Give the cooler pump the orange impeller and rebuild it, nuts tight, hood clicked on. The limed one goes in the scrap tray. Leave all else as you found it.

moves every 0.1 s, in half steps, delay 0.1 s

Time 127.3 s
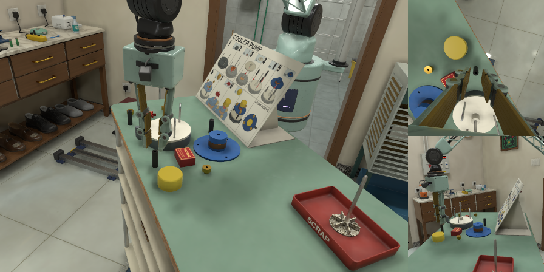C530 R474602421500600500403500525030e532451499

R500540500
R500536500
R500522500
R500506500
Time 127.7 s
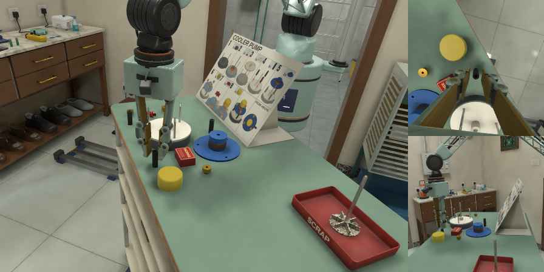C530 R474610421500600500403500525030e530455497

R500502500
hold
R500500500500500500470
hold
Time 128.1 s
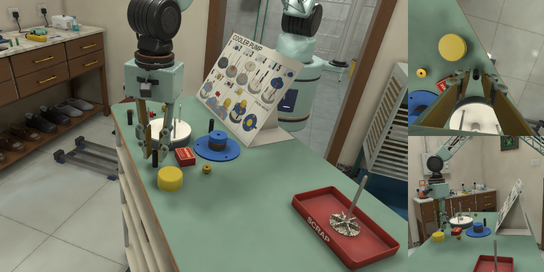C530 R474611421500600500403500525030e530455497

hold
hold
hold
hold
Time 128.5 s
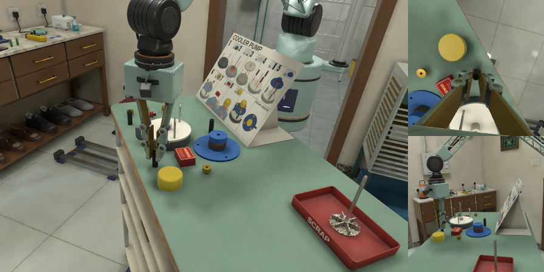C530 R474611421500600500403500525014e530455497

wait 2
R500482503
R504460508
R512434527
R522422547
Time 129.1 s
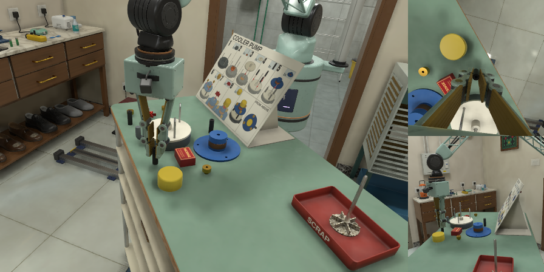C530 R474607422500600500403500525014e531453498

R531416562
R533418566
R531426564
R529432560
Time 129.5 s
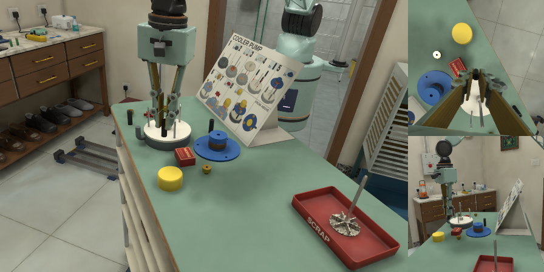C530 R480590433498600498403499525014e538435510

R520450546
R512468530
R504488511
hold
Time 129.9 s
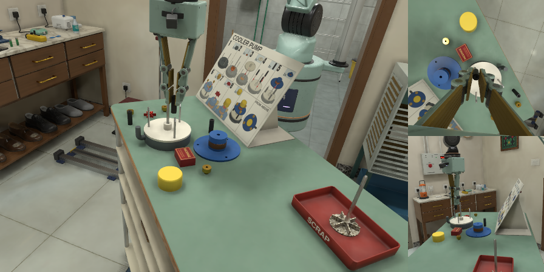C530 R484579443499600498403499525014e544424520

hold
hold
R502512507
R501522511
